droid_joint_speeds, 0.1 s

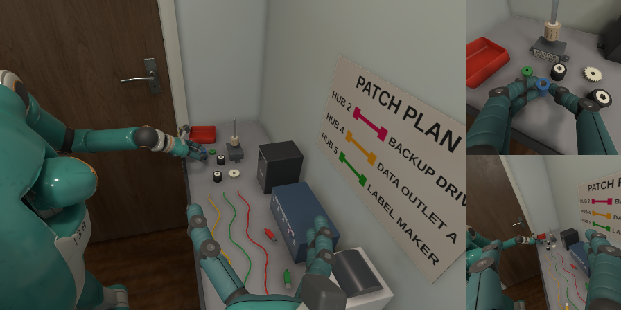R joints 25 46 31 114 -60 79 -112, 404 -260 1165, 32 94 -7, 91 -33 -25, 126, tips 0 -75 146, 12 74 147, -12 74 147. L joints 9 41 -14 121 1 -65 139, 483 341 811, 77 17 -61, 21 -98 -1, 13, tips 0 15 146, 12 -15 147, -12 -15 146. Torso joints 470. Base. Camera 310 -419 1411, 29 73 -62, 93 -36 0

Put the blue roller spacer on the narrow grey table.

[0.02, 0.01, 0.02, 0.01, 0.01, 0.00, 0.01, 0.00, 0.000, 0.000, 0.000, 0.000, 0.000, 0.000, 0.000, 0.000, 0.000, -0.04, -0.04, -0.02, -0.09, -0.08, 0.15, 0.05, 1.00, 0.000, 0.000, 0.000, 0.000, 0.000, 0.000, 0.000, 0.000, 0.000, -0.005, 0.000, 0.000, 0.00]
